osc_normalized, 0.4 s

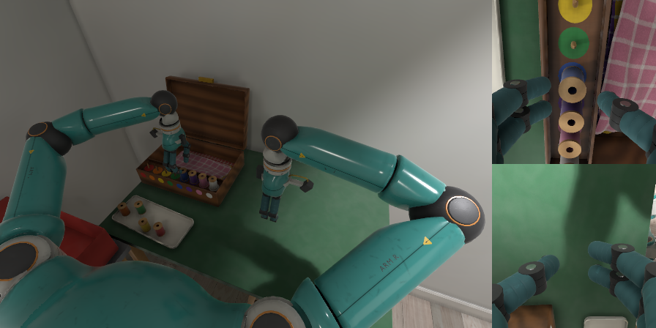R 394 -180 962, 0 0 -100, -99 14 0, 24, tips 0 -21 146, 12 20 146, -12 20 147. L 549 166 907, 0 0 -100, 99 -15 0, 40, tips 0 29 146, 12 -28 147, -12 -27 146. Base. Camera 1 -219 1479, 71 20 -68, 24 -97 -3

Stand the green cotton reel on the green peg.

[0.000, 0.000, 0.000, 0.000, 0.000, 0.000, 0.62, 0.000, 0.000, 0.000, 0.000, 0.000, 0.000, 0.000, 0.000, 0.000, -0.061, 0.035, 0.008, 0.000, 0.000, 0.000, 0.37, 0.000, 0.000, 0.000, 0.000, 0.000, 0.000, 0.000, 0.000, 0.000, 0.000, 0.000, 0.000]
